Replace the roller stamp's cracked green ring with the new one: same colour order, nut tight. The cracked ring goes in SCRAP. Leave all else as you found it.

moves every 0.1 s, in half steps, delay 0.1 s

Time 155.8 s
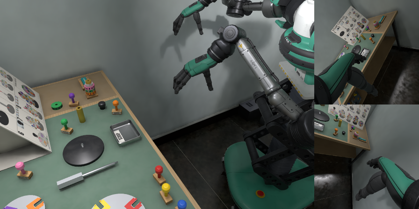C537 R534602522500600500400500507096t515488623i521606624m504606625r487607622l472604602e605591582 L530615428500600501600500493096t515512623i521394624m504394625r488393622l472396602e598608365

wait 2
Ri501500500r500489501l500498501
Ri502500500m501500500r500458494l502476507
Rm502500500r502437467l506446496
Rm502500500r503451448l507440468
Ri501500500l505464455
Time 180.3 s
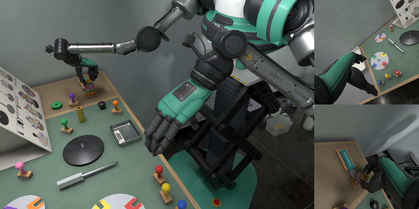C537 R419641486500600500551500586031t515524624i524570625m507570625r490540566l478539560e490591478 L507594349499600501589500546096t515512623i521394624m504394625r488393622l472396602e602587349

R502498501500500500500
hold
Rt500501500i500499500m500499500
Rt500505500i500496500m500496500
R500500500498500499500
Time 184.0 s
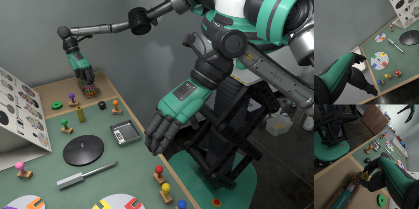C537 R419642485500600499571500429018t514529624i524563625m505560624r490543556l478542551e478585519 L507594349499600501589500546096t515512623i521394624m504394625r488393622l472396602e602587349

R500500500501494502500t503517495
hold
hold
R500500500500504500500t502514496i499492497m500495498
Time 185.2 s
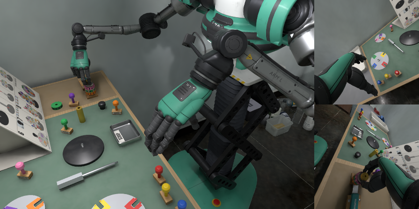C537 R419642486500600501503501400026t514525624i524567625m506564625r490543556l478542551e492598536 L507594349499600501589500546096t515512623i521394624m504394625r488393622l472396602e602587349

R502498501498622499500r500499503l501498506e576544525
R500500500500622500500m501501500r500499506
R500500500500622500500r500499505
R500500500502624501500r500498503l500500502e537548442
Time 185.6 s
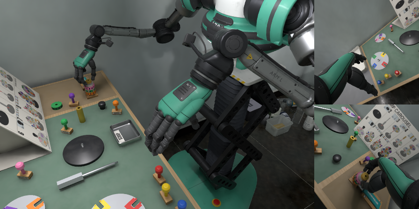C537 R420641485501600500426501433031t515524624i524570625m506570625r490541562l479540557e508607542 L507594349499600501589500546096t515512623i521394624m504394625r488393622l472396602e603587349

R499500502502624501500r500500502
R498500499502624501500r500500501
R500500500502622499500l500499501
R501500498502622499500
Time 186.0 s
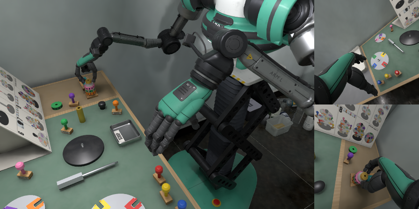C537 R419641486501600499401501514031t515524624i524570625m507570625r490540566l478540559e512616527 L507594349499600501589500546096t515512623i521394624m504394625r488393622l472396602e603587349

R501500498502622499500
R501500496503622497500l501500500
R501498496503622497500
R499498498503620497500e441438392
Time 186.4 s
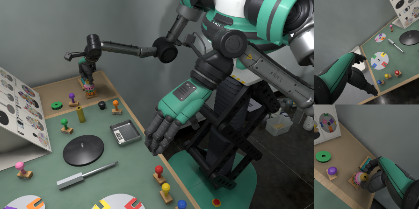C537 R419641486500600498447501585031t515524624i524570625m507570625r490540566l478539560e506614504 L507594349499600501589500546096t515512623i521394624m504394625r488393622l472396602e603587349

R498498499503618497500e446418379
R501500498501610496500
R505500491501596496500
R505498491503560497500
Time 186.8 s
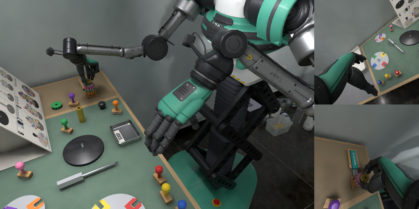C537 R419641487499600499528501596033t514523624i524570625m507570625r490540566l479539560e494599482 L507594349499600501589500546096t515512623i521394624m504394625r488393622l472396602e602587349

R504498493502524499500
hold
hold
hold
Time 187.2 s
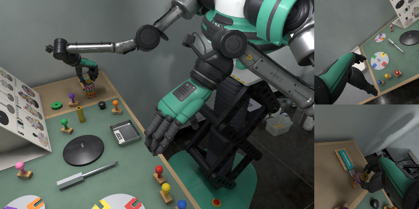C537 R419641486500600500553500585031t515524624i524570625m507570625r490540566l479539560e489590478 L507594349499600501589500546096t515512623i521394624m504394625r488393622l472396602e603587349

hold
R499500502498498499500t500505500i500495500m500496500
R499498502498496499500
Rt500504500i500495500m500496500
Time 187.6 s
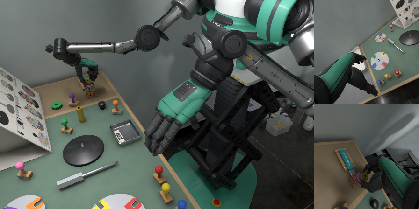C537 R419641486500600500552500585027t515526624i524567625m507568625r490540566l479539560e489590478 L507594349499600501589500546096t515512623i521394624m504394625r488393622l472396602e603587349

Rt500499500i500495500m500496500
R500500500500498500500i500495500m500496500
R500500500500494500500i500499500m500496500
R500502500500490500500i500501500m500495500
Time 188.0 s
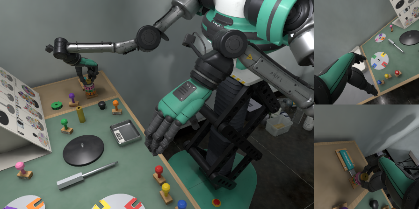C537 R419641486500600500550500586023t515525625i524563626m507563625r490540566l479539560e489590478 L507594349499600501589500546096t515512623i521394624m504394625r488393622l472396602e603587349

R500502500500484500500t500502500i499498500m499500500
R500500500499472502500t500510498i499494499m500498499r500500499l500500499e521532508
R500500500499458502500t501517496i499491497m500495497r500500497l500500497e529548523
R499500502499440502500t500514496e538566542
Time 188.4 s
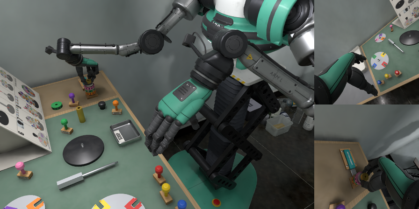C537 R419641486500600499536500593020t516527624i524562626m506562625r490540565l479539559e492594478 L507594349499600501589500546096t515512623i521394624m504394625r488393622l472396602e603587349

R499500502499420502500i499492498m500493498r500500497l501500497e547574557
R501500502499402502500t500514496r500500497
R502500501499392502500t501516496i498491498m499493498l501501498
R501500502502388501500t501518495i498490497m499492497r500500497l500500498e560560583
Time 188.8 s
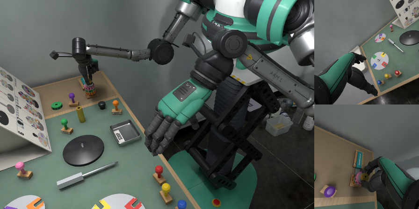C537 R419641486500600499477501597019t515527624i524561626m507562625r490540561l479539556e502608488 L507594349499600501589500546096t515512623i521394624m504394625r488393622l472396602e603587349

R499498504501386502500t501519494m499491496l500500498e538544627
R499498502499384502500r500501497l500500498e526526644
R499500502498384499500i498490496l500501498
R499498502498386499500
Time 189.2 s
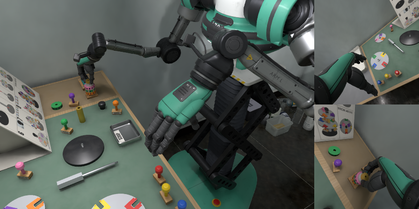C537 R419641485501600501413500549018t516528624i524561626m506561625r490541558l479540553e511618511 L507594349499600501589500546096t515512623i521394624m504394625r488393622l472396602e603587349

R499498502499386502500r499501499l500501499e511486603
R499498502498386501500
R499498502498386501500
R498498501498386499500t500518495r500501499l500501499
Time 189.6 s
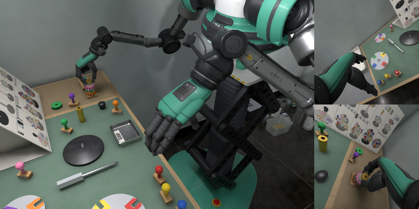C537 R420641485500600502405501469018t516528624i524561625m506561625r490541557l478541552e513615532 L507594349499600501589500546096t515512623i521394624m504394625r488393622l472396602e602587349

R498498501498386499500
R497498503496386499500e442456513
R497498503496386499500
R496498501498386501500
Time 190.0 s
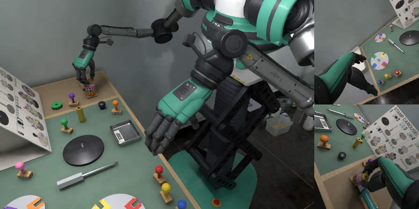C537 R420642485500600501458501409019t515528624i524561625m506561625r490542556l478542551e504606541 L507594349499600501589500546096t515512623i521394624m504394625r488393622l472396602e603587349

R496498501498386501500
R496500501498386499500
R498500501500388500500
R498500499499394502500
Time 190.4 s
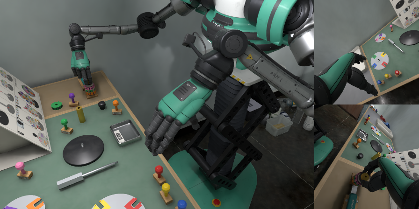C537 R419642485500600500537500407018t515528624i524561625m506561625r490542556l478542551e488595532 L507594349499600501589500546096t515512623i521394624m504394625r488393622l472396602e603587348

R498500499499408502500
R498500499500444500500
hold
Rt500516496i499491498m500493497r500501500
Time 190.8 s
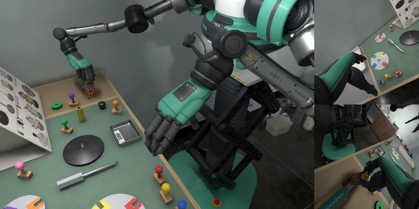C537 R419642486500600500579500439018t515528624i524561625m506561625r490542556l478542551e476583516 L507594349499600501589500546096t515512623i521394624m504394625r488393622l472396602e602587348

R500500500500500500500t500514496i499492498
Rt500513497m501494498
R500502500
Rt500510498i499494498m500495498
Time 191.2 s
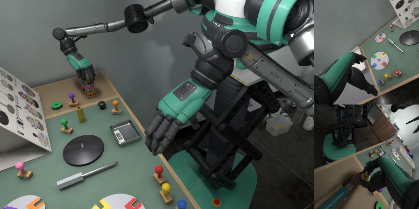C537 R419642486500600500579500439019t515528624i524561626m506562625r490543556l478542551e476582515 L507594349499600501589500546096t515512623i521394624m504394625r488393622l472396602e602587349

R499500502500504500500t500504499i500498499m499498499
R499500502500512500500t500500499i500501500m499500500
R499500502500538500500t500499500i500502500m500501500
R500500500500568500500t500498500i500502500m500502500
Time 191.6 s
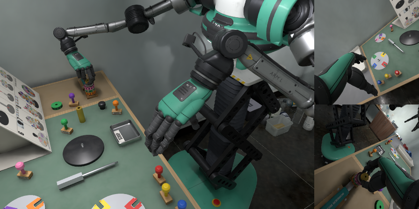C537 R419642486500600500577500436021t514527624i525562626m506563625r490543556l478542551e477583517 L507594349499600501589500546096t515512623i521394624m504394625r488393622l472396602e602587349

R501500502500594500500t500498500i500502500m500502500
R501498502500612500500t500495500i499507500m500506500r500499501l500499501
R501496502500620500500t501498500i499507500r500500503
R501496502498622499500t501500500i499504500r500499504l501498505
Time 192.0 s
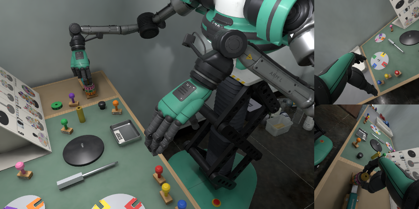C537 R419642486500600501515501401030t514523624i524568626m506567625r490542557l478541551e488595532 L507594349499600501589500546096t515512623i521394624m504394625r488393622l472396602e602587348

R502498501498622499500r500497505l501499503e585548546
R502500501500622500500r500497504l501499505
R500500500500622500500r500498503l500499504e563546497
R500500500500624500500r500500502l500499504
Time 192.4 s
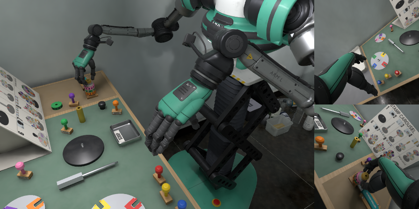C537 R420641486501600501434501425031t515523624i524570626m506570625r490539563l479539557e505605542 L507594349499600501589500546096t515512623i521394624m504394625r488393622l472396602e603587349

R498500499500624500500r500500502
R498500499502622501500
R500498500502622501500r500501502
R500500500502624499500
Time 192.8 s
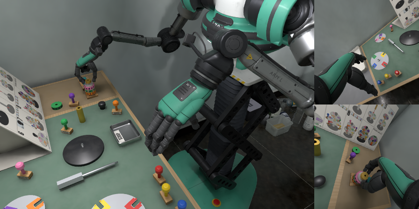C537 R419641486501600500400501502031t515523624i523570626m506570625r490539565l478539559e512614533 L507594349499600501589500546096t515512623i521394624m504394625r488393622l472396602e602587348

R501500498502624499500
R501500496502622499500
R501500496503622497500
R501498496501622496500
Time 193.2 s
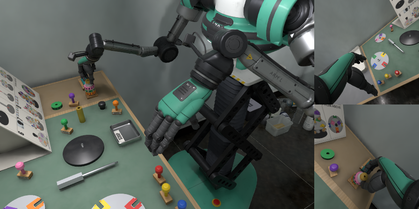C537 R419641486500600499437501578031t515524624i523570626m506570625r490540566l478539560e508616511 L507594349499600501589500546096t515512623i521394624m504394625r488393622l472396602e602587348

R499498496501620496500e443436391
R498498499503618497500e447418377
R501498496503610497500
R505500491501596496500t501502500
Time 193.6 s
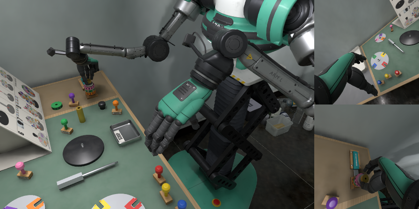C537 R418641487499600499518501598033t514522624i523570626m506570625r490540566l478539560e497604487 L507594349499600501589500546096t515512623i521394624m504394625r488393622l472396602e603587349

R505498491501560496500t501502500
hold
hold
R500498500500500500500
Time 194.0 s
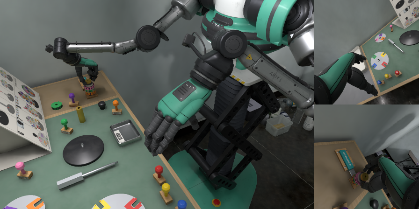C537 R419641486500600499552500586031t515524624i523570626m506570625r490540566l478539560e489590477 L507594349499600501589500546096t515512623i521394624m504394625r488393622l472396602e602587348

hold
hold
R500500500502500501500t500502500i500496500m500498500
Rt500505500i500493500m500495500
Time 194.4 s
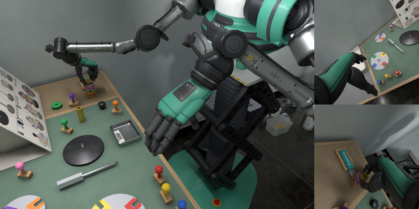C537 R419641486500600499552500586031t515524624i523570626m506570625r490540566l478539560e489590477 L507594349499600501589500546096t515512623i521394624m504394625r488393622l472396602e602587348

Ri500493500m500495500
Rt500499500i500493500m500495500
R500500500500496500500t500499500i500498500m500495500
R500500500500494500500i500499499m500495500
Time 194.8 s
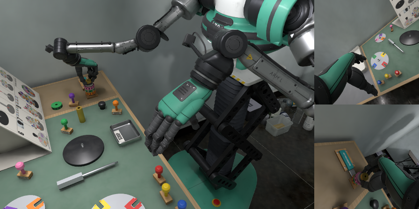C537 R419641486500600500552500586023t515525625i524563626m506563626r490540566l478539560e489590477 L507594349499600501589500546096t515512623i521394624m504394625r488393622l472396602e602587348

R500500500500490500500m500494500
R500502500500484500500t500506499i499494499m500498499
R500502500499472502500t501514497i499491498m500496497r500500497l501501498e523532508
R500500500499460502500t501520494i499489497m500494496e529548523
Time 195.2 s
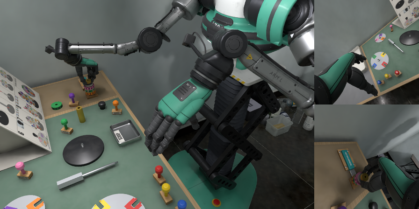C537 R419641486500600500543500590021t515525625i524561626m506560626r490540566l478539559e491592477 L507594349499600501589500546096t515512623i521394624m504394625r488393622l472396602e602587348

R501500502499440502500m500493497r500500497l501501497e538566542
R499500504499420502500t501519494i498488496m500492497r500500497e544576564
R501500502499402502500t501520494r500500497l500500498
R502500501499390502500r500500497l500500498e562572577
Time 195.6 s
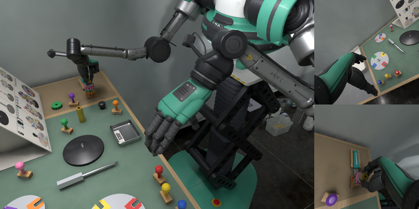C537 R419641486500600500506500600018t515527624i525561626m506559625r490540562l479540556e498604485 L507594349499600501589500546096t515512623i521394624m504394625r488393622l472396602e603587349

R501500502499386502500r500500497l500500498e558560591
R499498502501386502500l500501498e541542623
R499498502499386502500r500501497l500501498e530524631
R500500500500386500500
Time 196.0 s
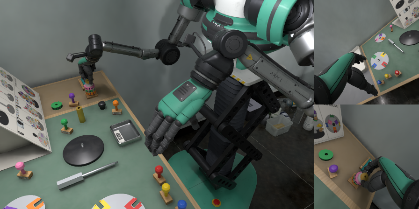C537 R419641486499600501425499566018t515527624i525561626m506560625r490540559l479540553e510617505 L507594349499600501589500546096t515512623i521394624m504394625r488393622l472396602e602587349

R500498500498386499500i497488496l500501498
R500498500498384501500t502519495r499501499
R500500500498384501500
R499500502498386501500
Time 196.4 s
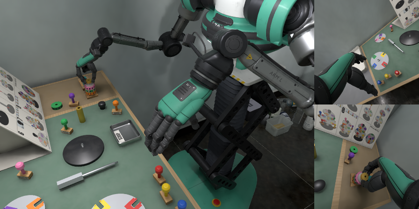C537 R420641485500600500401500490018t516528624i524561626m506560625r490542557l478542551e514617527 L507594349499600501589500546096t515512623i521394624m504394625r488393622l472396602e602587349

R499500502498386499500i498487496r500502499
R499500502498386499500
R497500503498386499500
R497500503498386499500
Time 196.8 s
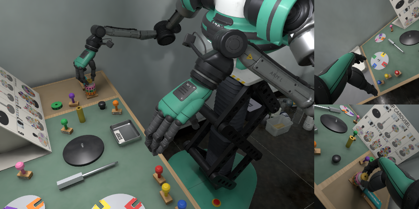C537 R420641485500600501440501420018t516527624i524561626m506559625r490543556l478542551e508608541 L507594349499600501589500546096t515512623i521394624m504394625r488393622l472396602e603587349

R497500503498386499500
R498500499498386499500
R498500499498386499500t501520494m499494498
R498502501498388499500
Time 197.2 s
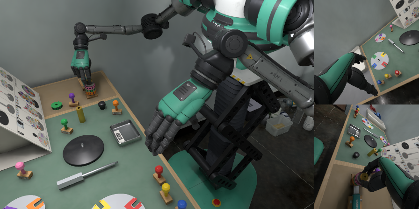C537 R420642485500600500517500401018t516527625i524561626m506559625r490543556l478542551e492598536 L507594349499600501589500546096t515512623i521394624m504394625r488393622l472396602e603587349

R496502499499394502500
R498502499499408502500
R499502502500444500500
hold
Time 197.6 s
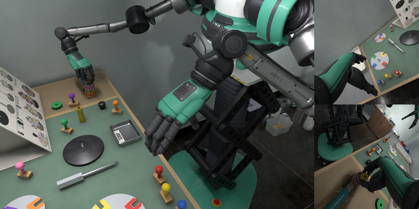C537 R419641485501600500577499436018t516528624i524561626m505559625r490543556l478542551e477584518 L507594349499600501589500546096t515512623i521394624m504394625r488393622l472396602e602587348

R499502502t501516496i498488496m501495498
Rt501518495i498487495m500494497
Rt501514496i498490496m500495497
R499502502502504501500t500505499i499497499m500498499
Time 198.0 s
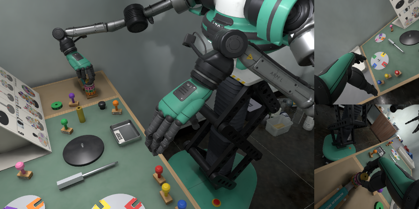C537 R419641485501600500579499438018t515527624i524561626m506560625r490543556l478542551e476582515 L507594349499600501589500546096t515512623i521394624m504394625r488393622l472396602e602587349

R499502502500512500500t500499500i500501500m500501500
R499500502500538500500t500499500i500501500
R499500502500568500500t500499500i500502500m499502500
R501500504500596500500t501498500i500502500m499502500
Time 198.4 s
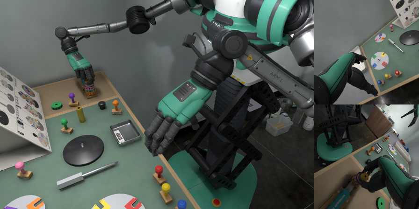C537 R419642485501600501566500425022t515525625i524563626m506562626r490543556l478542551e478585519 L507594349499600501589500546096t515512623i521394624m504394625r488393622l472396602e602587349

R501496504500614500500t501495500i499507500m500507500r500499501l500499501
R501494502500622500500t500496500i499508500m501509500r500499502l500500503
R500494500498624501500t500499500i500506499r500498506l500499503
R500496500498624501500t500502500i500501499m501502500r500499504l501498506
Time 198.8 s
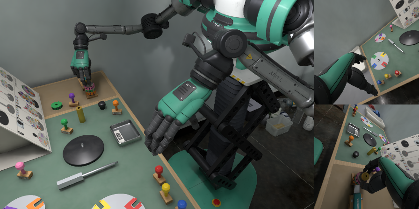C537 R419642486501600501493501400034t515521624i523570626m506570626r490542558l478541553e492598536 L507594349499600501589500546096t515512623i521394624m504394625r488393622l472396602e602587349

R500496500498622499500m500499500r500497504
R501496498498622499500r500498504l500500503e562538507
R501496498499622502500i500499500l500500502
R500496500499624502500
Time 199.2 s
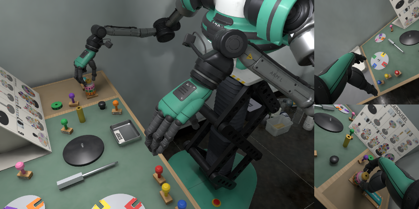C537 R420641486501600500419501441032t516523624i524570625m506570626r490539564l478540558e507606544 L507594349499600501589500546096t515512623i521394624m504394625r488393622l472396602e603587349

R500498500499624502500r500501501
R498498499502624501500r500501501
R499498498502624501500r500501501
R499496498502624501500
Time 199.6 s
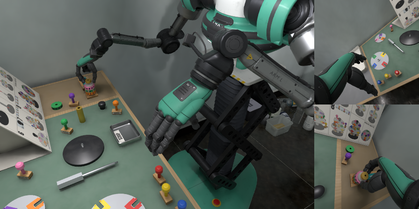C537 R420641486500600499403500524032t516523624i524570625m506570626r490540565l478539559e512615530 L507594349499600501589500546096t515512623i521394624m504394625r488393622l472396602e603587349

R501498498501622498500
R501498498501622498500
R501498498502622499500
R498496499502620499500e448444380
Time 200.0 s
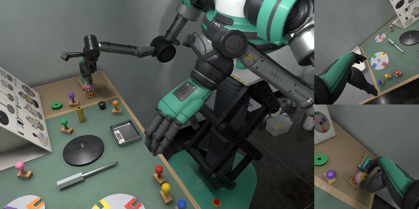C537 R419641486499600499456501590032t516523625i524570625m506570626r490540566l478539559e505614507 L507594349499600501589500546096t515512623i521394624m504394625r488393622l472396602e603587349

R498496499501616498500e454424367
R501500496501608496500t500501500e455404378
R504500493501598496500
R505500491501564496500
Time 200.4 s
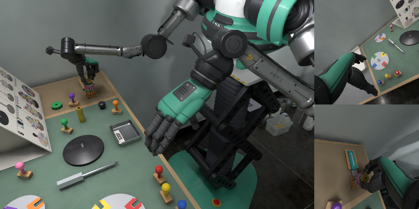C537 R419641486499600500534500594032t515523625i524570625m506570626r490540566l478539559e495599482 L507594349499600501589500546096t515512623i521394624m504394625r488393622l472396602e602587349

R502498494501526498500
hold
hold
hold
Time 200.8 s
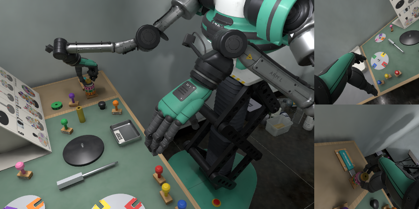C537 R419641486500600500552500585032t515524625i524570625m506570626r490540566l478539559e489590478 L507594349499600501589500546096t515512623i521394624m504394625r488393622l472396602e603587349

hold
Rt500505500i500496500m500495500
Rt500506500
Rt500505500i500496500m500494500
R502498501500498500500t500500499i500496500m500494500
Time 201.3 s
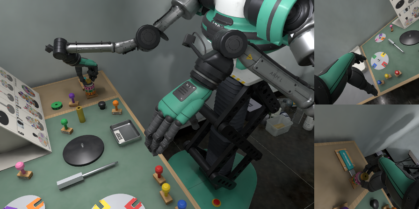C537 R419641486500600500552500585025t515527625i524567625m506566626r490540566l478539559e489590478 L507594349499600501589500546096t515512623i521394624m504394625r488393622l472396602e603587349

R502498501500496500500t500499500i500496500m500494500
R500500500500494500500i500495500m500494500
R500500500500490500500t500502500i500499500m500499499
R500502500500484500500t501509498i500498499m500498498r500500499
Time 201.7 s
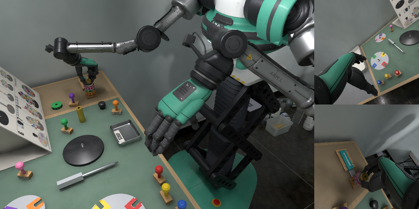C537 R419640486500600500550500587021t515526625i524563626m506560626r490540566l478539559e490591477 L507594349499600501589500546096t515512623i521394624m504394625r488393622l472396602e602587349

R500502500499474502500t501516496i499496498m500495497r500500497l501500497e521532506
R500500500499460502500t501518495i499493498m500493497e530548521
R499498504499440502500i499492498r500500497e538566542
R499498504499420502500t501517494i499491497m500492496r500500497l501501498e543576568
